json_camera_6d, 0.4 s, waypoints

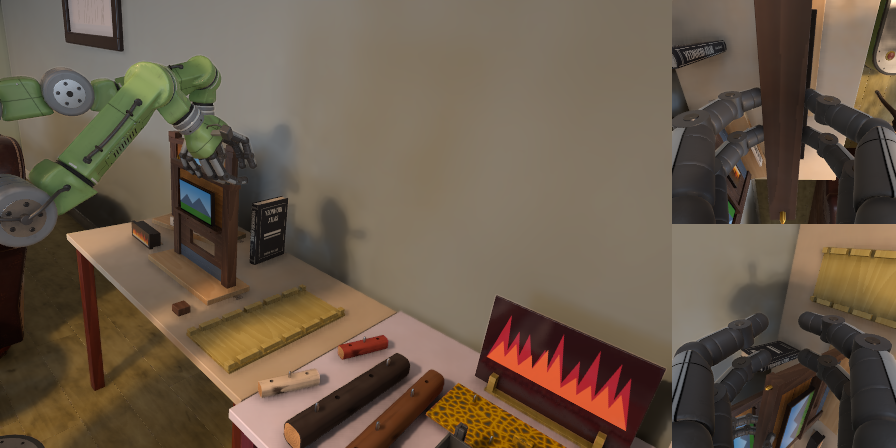R -209 -118 957, 49 53 69, -38 84 -38, 24, tips 18 -20 146, 18 20 147, -18 20 147, -18 -20 147. L -367 -147 1194, -10 93 35, -70 19 -69, 28, tips 19 20 146, 18 -23 146, -18 -22 146, -18 21 146. Base. Camera 627, 11 -93 -35
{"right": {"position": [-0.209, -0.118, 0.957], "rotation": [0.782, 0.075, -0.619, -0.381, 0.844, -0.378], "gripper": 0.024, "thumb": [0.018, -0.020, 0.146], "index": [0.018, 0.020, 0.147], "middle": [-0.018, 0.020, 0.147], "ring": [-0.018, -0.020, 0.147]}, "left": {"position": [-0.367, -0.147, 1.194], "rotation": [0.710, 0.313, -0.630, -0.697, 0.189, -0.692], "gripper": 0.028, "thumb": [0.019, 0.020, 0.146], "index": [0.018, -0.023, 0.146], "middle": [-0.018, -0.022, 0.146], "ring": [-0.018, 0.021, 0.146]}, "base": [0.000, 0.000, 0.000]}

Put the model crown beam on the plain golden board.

{"right": {"position": [-0.209, -0.117, 0.957], "rotation": [0.782, 0.075, -0.619, -0.381, 0.843, -0.379], "gripper": 0.024, "thumb": [0.018, -0.020, 0.146], "index": [0.018, 0.020, 0.147], "middle": [-0.018, 0.020, 0.147], "ring": [-0.018, -0.020, 0.147]}, "left": {"position": [-0.366, -0.147, 1.195], "rotation": [0.710, 0.314, -0.630, -0.697, 0.189, -0.692], "gripper": 0.031, "thumb": [0.019, 0.022, 0.146], "index": [0.018, -0.024, 0.146], "middle": [-0.018, -0.023, 0.146], "ring": [-0.018, 0.022, 0.146]}, "base": [0.000, 0.000, 0.000]}
